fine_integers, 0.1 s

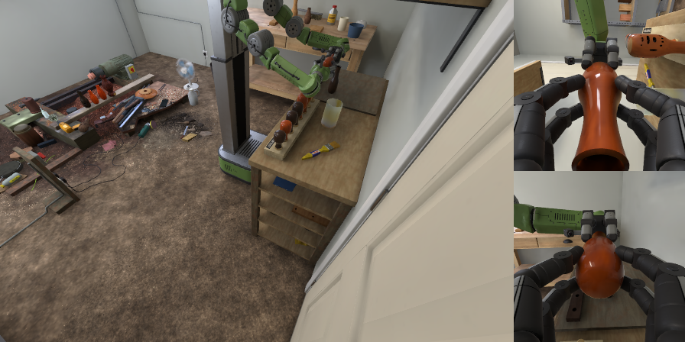R 493 -30 1057, 1 100 1, 100 -1 0, 31, tips 19 -23 146, 18 24 146, -18 25 146, -18 -24 146. L 493 29 1057, 0 -100 0, -1 0 -100, 30, tips 19 23 145, 18 -23 146, -18 -22 146, -18 24 146. Base. Camera 721 -1198 1514, -31 59 -75, 88 48 1
49264,-3003,105720,-12090,-11935,-12196,3138,1925,-2302,14600,1842,2436,14594,-1842,2470,14605,-1842,-2438,14594,49346,2892,105737,46,-22130,22166,3023,1905,2337,14525,1842,-2286,14597,-1842,-2226,14590,-1842,2392,14605,0,0,0

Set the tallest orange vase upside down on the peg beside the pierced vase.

49257,-2953,105847,-12090,-11918,-12198,1646,1881,144,13568,1842,-1014,13045,-1842,-1077,12968,-1842,1120,12964,49299,2854,105761,32,-22138,22165,3276,1903,2472,14523,1842,-2496,14594,-1842,-2438,14590,-1842,2585,14599,3,-12,3
